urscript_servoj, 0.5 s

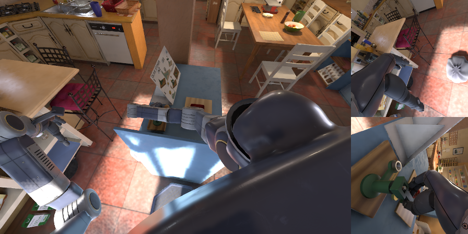R joints 12 47 -69 48 2 -97 68, 537 -247 979, -39 -41 -82, 74 -68 -1, 13, tips 15 33 124, 24 61 125, 6 61 125, -10 40 60, -21 39 54. L joints 0 37 -1 102 0 -101 1, 546 190 1209, 0 0 -100, -100 0 0, 96, tips 15 12 123, 21 -106 124, 4 -106 125, -13 -107 122, -28 -104 102. Torso joints 813. Base. Head -36 56. Camera 94 -42 1662, 46 -33 -83, -58 -81 0
servoj([0.2023, 0.8261, -1.2074, 0.8410, 0.0288, -1.6980, 1.1932]) # right
rq_move(221) # right
set_thumb([0.015, 0.033, 0.124]) # right
set_index([0.024, 0.061, 0.125]) # right
set_middle([0.006, 0.061, 0.125]) # right
set_ring([-0.010, 0.040, 0.060]) # right
set_little([-0.021, 0.039, 0.054]) # right
servoj([-0.0003, 0.6399, -0.0172, 1.7722, -0.0002, -1.7657, 0.0174]) # left
rq_move(0) # left
set_thumb([0.015, 0.012, 0.123]) # left
set_index([0.021, -0.106, 0.124]) # left
set_middle([0.004, -0.106, 0.125]) # left
set_ring([-0.013, -0.107, 0.122]) # left
set_little([-0.028, -0.104, 0.102]) # left
set_torso([0.813])
set_base([0.000, 0.000, 0.0000])
set_head([-0.6197, 0.9706])

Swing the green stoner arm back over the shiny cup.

servoj([0.2214, 0.8567, -1.1959, 0.9203, 0.0242, -1.7962, 1.1483]) # right
rq_move(255) # right
set_thumb([0.017, 0.055, 0.116]) # right
set_index([0.022, 0.052, 0.121]) # right
set_middle([0.005, 0.050, 0.121]) # right
set_ring([-0.010, 0.041, 0.057]) # right
set_little([-0.021, 0.041, 0.051]) # right
servoj([0.0003, 0.6388, -0.0167, 1.7734, 0.0005, -1.7656, 0.0168]) # left
set_base([0.000, 0.000, -0.0001])
set_head([-0.6184, 0.9700])
